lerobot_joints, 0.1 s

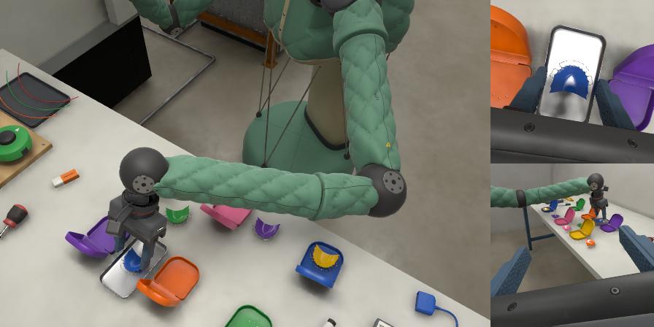R joints 39 19 -16 123 -82 71 -40, 636 -6 244, -3 100 -7, 95 5 29, 110. L joints 48 66 -33 96 -124 93 49, 808 653 49, 35 22 -91, 55 -84 0, 60. Torso joints 500. Camera 754 1113 867, -24 -57 -79, -92 39 1
{"right_j1.pos": 39.2, "right_j2.pos": 19.2, "right_j3.pos": -16.1, "right_j4.pos": 122.8, "right_j5.pos": -81.5, "right_j6.pos": 70.8, "right_j7.pos": -40.2, "right_grip.pos": 100, "left_j1.pos": 48.0, "left_j2.pos": 66.2, "left_j3.pos": -32.7, "left_j4.pos": 96.4, "left_j5.pos": -123.8, "left_j6.pos": 92.8, "left_j7.pos": 49.0, "left_grip.pos": 55, "t1.pos": 500.1}

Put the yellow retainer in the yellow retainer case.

{"right_j1.pos": 39.2, "right_j2.pos": 19.3, "right_j3.pos": -16.1, "right_j4.pos": 122.9, "right_j5.pos": -81.6, "right_j6.pos": 70.8, "right_j7.pos": -40.1, "right_grip.pos": 100, "left_j1.pos": 47.9, "left_j2.pos": 69.7, "left_j3.pos": -31.1, "left_j4.pos": 99.8, "left_j5.pos": -122.6, "left_j6.pos": 93.5, "left_j7.pos": 50.0, "left_grip.pos": 49, "t1.pos": 500.0}
